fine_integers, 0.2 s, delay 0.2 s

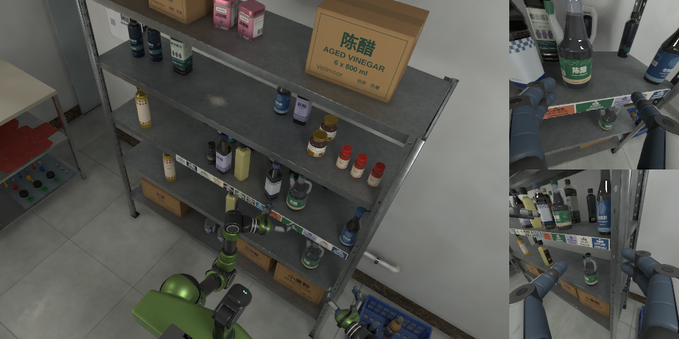R 501 -244 978, 85 52 -8, 52 -85 0, 78, tips 0 -48 145, 12 47 147, -12 47 146. L 620 116 1044, 92 -28 -28, -29 -96 0, 110, tips 0 64 146, 12 -63 147, -12 -63 146. Base. Camera -338 -241 2442, 59 32 -74, 55 -83 8
50127,-24407,97818,-20001,-5662,-18387,7833,0,-4829,14494,1151,4724,14678,-1151,4704,14640,62048,11648,104420,23543,-3472,17714,11020,0,6424,14560,1152,-6309,14668,-1151,-6302,14650,0,0,0

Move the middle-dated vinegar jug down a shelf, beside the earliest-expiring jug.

50123,-24415,97821,-19998,-5659,-18386,7863,0,-4778,14493,1151,4765,14675,-1151,4817,14636,64406,13410,104045,25274,-1429,17646,11051,0,6471,14552,1152,-6343,14661,-1151,-6336,14642,7,-14,0
